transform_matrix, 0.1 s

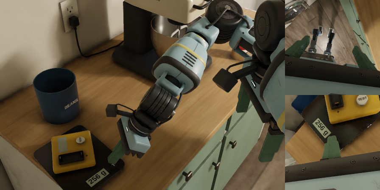R 624 -231 48, 57 9 -82, 16 -99 0, 0. L 359 -71 303, 0 0 -100, 0 -100 0, 110. Camera 595 307 723, -7 -76 -65, -100 9 0
right matrix: 0.810 0.156 0.566 0.624 0.127 -0.988 0.091 -0.231 0.573 -0.002 -0.820 0.048; gripper: 0.000
left matrix: 1.000 0.000 0.000 0.359 0.000 -1.000 -0.001 -0.071 0.000 0.001 -1.000 0.303; gripper: 0.110

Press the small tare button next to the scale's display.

right matrix: 0.810 0.158 0.565 0.624 0.129 -0.987 0.091 -0.231 0.572 -0.001 -0.820 0.046
left matrix: 1.000 0.001 0.000 0.359 0.001 -1.000 -0.001 -0.071 0.000 0.001 -1.000 0.303
